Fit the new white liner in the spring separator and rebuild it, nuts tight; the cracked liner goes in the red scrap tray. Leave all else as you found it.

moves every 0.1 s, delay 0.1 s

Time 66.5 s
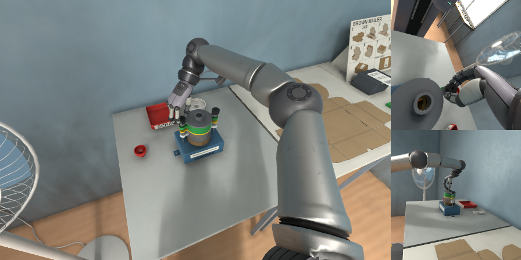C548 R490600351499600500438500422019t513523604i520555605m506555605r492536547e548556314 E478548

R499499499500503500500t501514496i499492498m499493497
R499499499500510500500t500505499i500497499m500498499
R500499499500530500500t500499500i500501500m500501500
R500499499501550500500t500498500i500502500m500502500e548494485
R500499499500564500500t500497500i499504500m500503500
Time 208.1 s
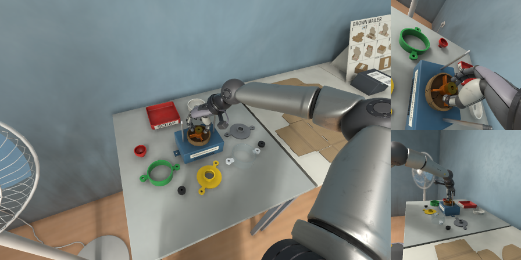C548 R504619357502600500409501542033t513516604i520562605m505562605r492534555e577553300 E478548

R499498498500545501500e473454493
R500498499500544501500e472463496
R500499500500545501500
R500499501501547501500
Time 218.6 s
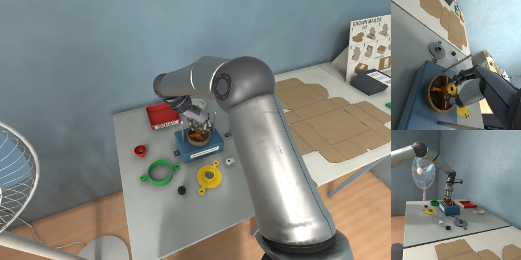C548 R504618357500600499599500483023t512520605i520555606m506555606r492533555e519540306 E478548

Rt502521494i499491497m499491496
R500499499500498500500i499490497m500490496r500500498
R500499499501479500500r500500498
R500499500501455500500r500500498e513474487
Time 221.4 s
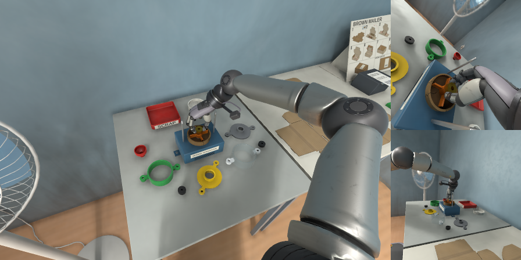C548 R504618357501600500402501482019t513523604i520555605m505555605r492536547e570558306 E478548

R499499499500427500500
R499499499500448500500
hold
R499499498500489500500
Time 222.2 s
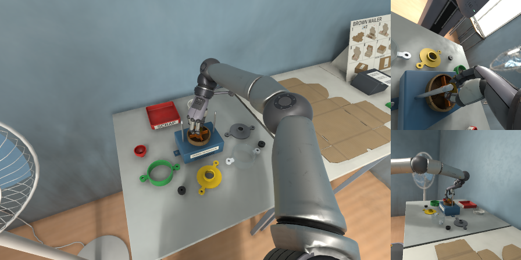C548 R504618357500600500452500412019t513523604i520555605m505555605r492536547e547563315 E478548

R500499499500509500500t501500500i500501500m500501500
R500499499500529500500t500499500i500502500m500502500e530498493
R500500500500549500500t500498500i500503500m500503500
R500499499500565500500t500497500i500504500m500504500
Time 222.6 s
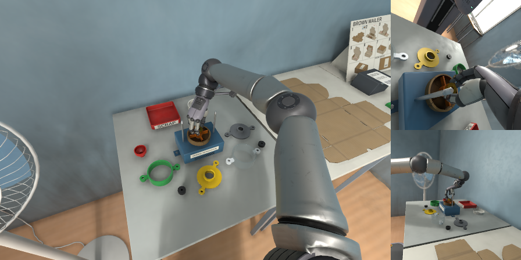C548 R504618357500600500443500418023t513521604i520557606m504556605r492536547e550562315 E478548

R500498499500572501500t500495500i500505500m500505500r500499502
R499498498500570501500t500496500r500499504
R498498498500566502500t500498500m501502500r500498505e544487471
R498498498500559502500r500499505
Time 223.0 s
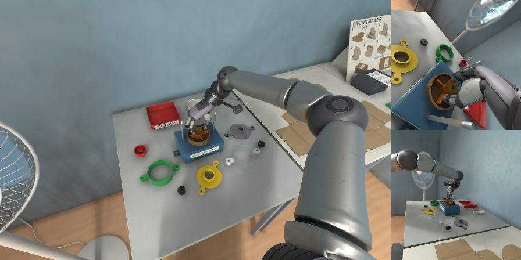C548 R504619357501600501403502477032t513517604i520562606m505561605r492535549e568559307 E478548

R498498499500555502500r500499504
R498498499500551502500r500500503
R497498499500549501500e489455487
R498498499500546501500
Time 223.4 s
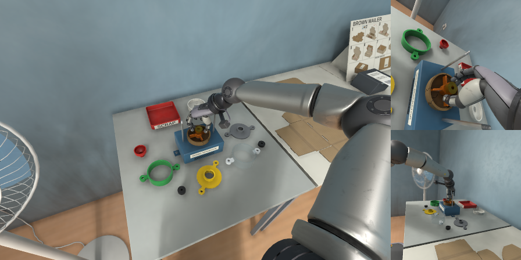C548 R504618357501600500408501540033t513517604i520562606m505562605r492533554e576551300 E478548

R499498499500542501500e454437489
R501498499501539501500e441438488
R501499499500537501500e448454490
R501499499500536501500
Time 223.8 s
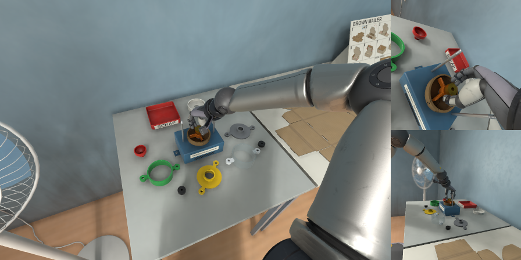C548 R504618357501600500437500578033t513517604i520562606m505562605r492534555e564533297 E478548

R500499500500539501500
R500499500501543501500
R499498500501550501500
R498499500501556501500
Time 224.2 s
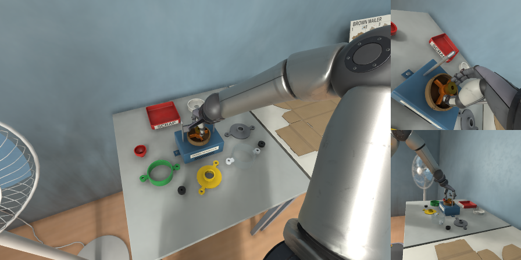C548 R504618357500600500474500597033t513517604i520562606m505562605r492534555e553526295 E478548

R498499500500563500500
R499499500500569500500
R499499499500573500500
R499499498500574500500e451519514
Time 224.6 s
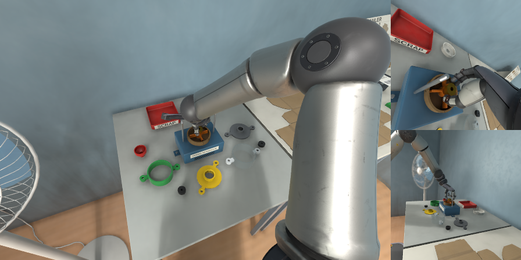C548 R504618357500600500539500592033t513517604i520562606m505562605r492534555e539525298 E478548

R498500497500574500500
R498500497500575500500e466533519
R498500497500575500500
R499500497499575500500
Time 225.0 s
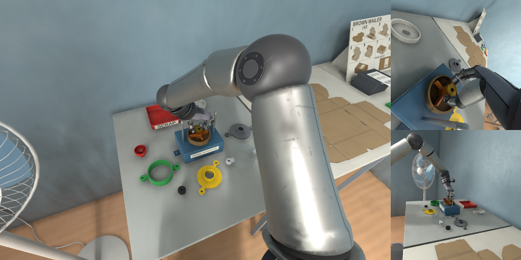C548 R505618357499600501595500533033t513517604i520562606m505562605r492534555e525532302 E478548

R499499498499562500500
R499499498499539500500
R499498498500518500500
hold
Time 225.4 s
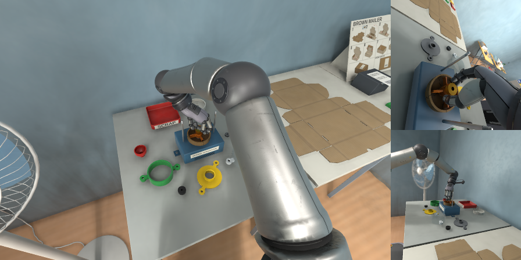C548 R504618357500600500593500462033t513517604i520562606m505562605r492534555e519543308 E478548

hold
hold
R499499500500500500500t500504500i500495500m500496500
Rt500505500i500494500m500495500
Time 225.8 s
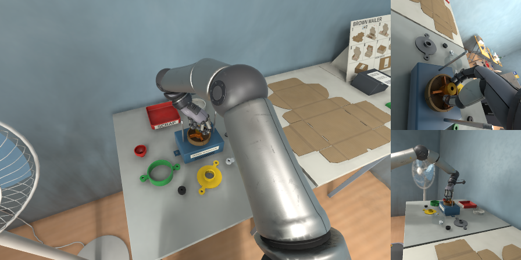C548 R504618357500600500591500458033t513517604i520562606m505562605r492534555e518544308 E478548

Rt500505500i500494500m500495500
R500499499t500504500i500494500m500495500
Rt500504500i500494500m500495500
Rt500503499i500497499m500498499
Rt501511497i499495498m500496498r500500498
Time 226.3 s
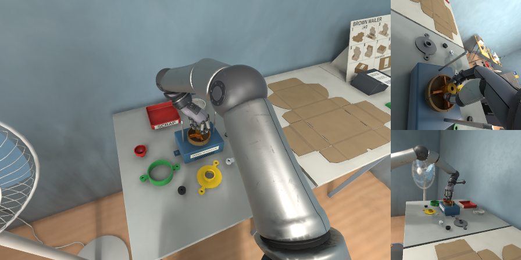C548 R504618357500600500591500458021t513521605i520555606m505555606r492534555e518544308 E478548

Rt502518494i498492497m499493497
R499499499500496500500t502520494i498491497m499492497r500500497e504499501
R500499499500477500500i499489497m500491497e506487496
R500499499500455500500i499489497r500500498
R500499499500437500500r500500498e515464483
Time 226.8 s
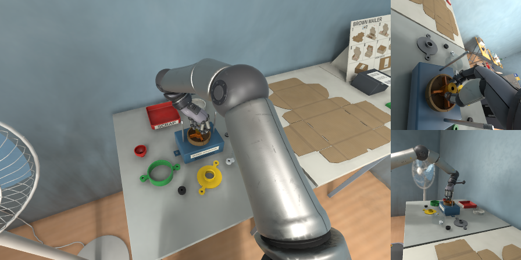C548 R504618357500600500593500463019t513523604i520555605m505555605r492534552e519544308 E478548

R500499500500428500500i498490497r500500498
R500499500500425500500e529464480
R500499500500425500500t502520494r500500498
R499499499500425500500e542474483
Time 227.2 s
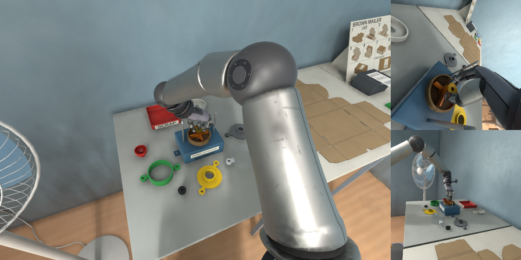C548 R505618357500600500589500545019t513522604i520554605m506554605r492534550e528529301 E478548

R499499499500426500500
R499500499500429500500i499492497r500501499e552489488
R499500499501434500500
R500500499501440500500
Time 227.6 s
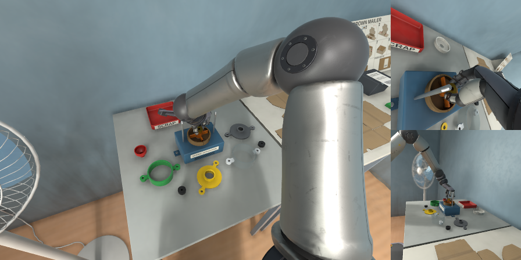C548 R504618357500600499538501593019t513522605i520554605m506554605r492534548e538525297 E478548

R500499499501446500500
R500500499500453500500t501520493i498491497r500501499
R499500499500459500500e518503498
R499500499500463500500e524510501
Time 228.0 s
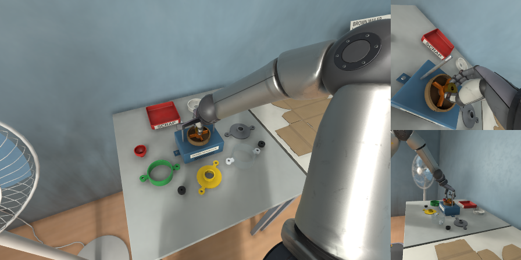C548 R504618357500600500476500597019t514523604i520555605m506555605r492535548e551525295 E478548

R499499500501465500500
R499500500501466500500
R499500500501464500500
R499500500500460500500
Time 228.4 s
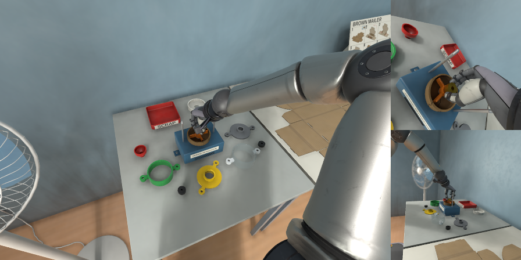C548 R504618357500600500440500580019t513523604i520555605m506555605r492536547e562531296 E478548

R500499500500455500500
R500499500500452500500
R500499500500448500500
R500500499501444500500
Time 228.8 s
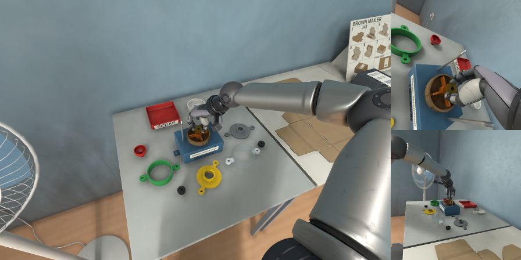C548 R504618357501600499411501545019t513523604i520555605m506555605r492536547e575550300 E478548

R500500499500438501500
R500500499500432501500
R499499499500427501500
R499497499500425501500t500518494i499489497r500501500
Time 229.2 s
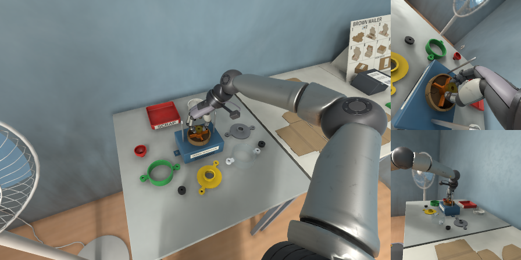C548 R504618357501600500402501482019t514524604i520556605m506555605r492536547e569558307 E478548

R499496499500431501500
R499496499500452501500
hold
R499496498500490500500
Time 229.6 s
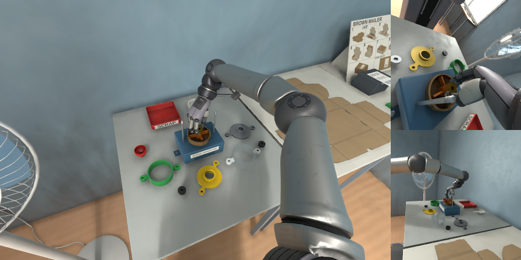C548 R504618357500600500440500420019t513524604i521555605m506555605r492537547e551562314 E478548

Rm499490496
hold
hold
hold
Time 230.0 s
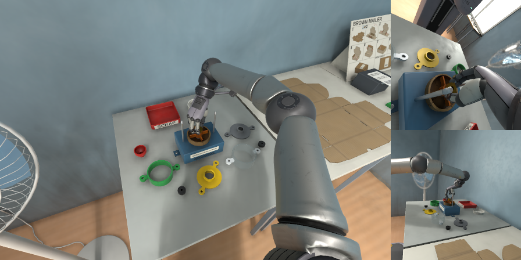C548 R504618357500600500447500415019t513523604i521555605m505555605r492537547e548562315 E478548

R499497499500503500500t500512496i499493498m500494497
R499497499500510500500t500503500i500498500m500499500
R500498499501530500500t500499500i500501500m500501500e531496492
R500498499501551500500t500498500i500502500m500503500
R501499499501567500500t500497500i500504500m500504500
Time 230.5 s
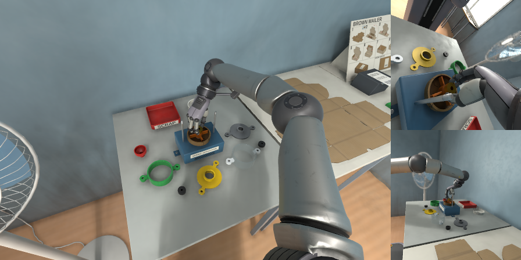C548 R504618357500600500433500425022t513521604i521556606m505556606r492537547e551562314 E478548

R500500499500574500500t500495500i499505500m500506500r500500501e562490470
R499500498499571501500t500496500i499505500m500504500r500499504
R498499498500566502500r500498505
R498498498500559502500i500501500r500498506
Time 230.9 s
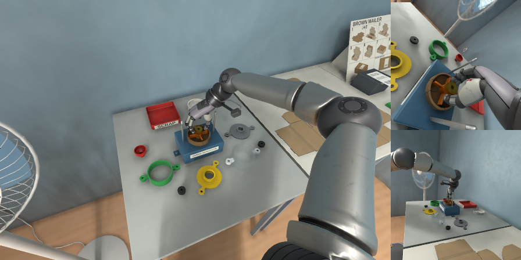C548 R504618357502600500400502494032t513517604i520562606m505562606r492536549e570558306 E478548

R498499498500555502500
R498499499500552502500r500499503
R497500499500550502500
R498499499501544502500
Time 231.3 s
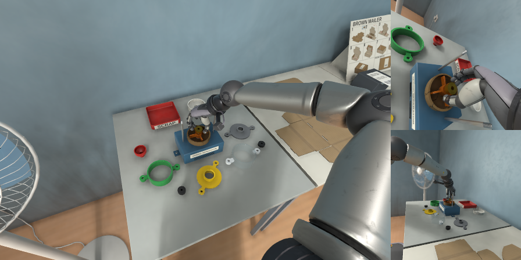C548 R504618357501600500415501553033t513517604i520563606m505562605r492534555e575550300 E478548

R500499499501539501500
R502498499500535501500e429440486
R502498499499534501500e442459489
R501499499499536501500
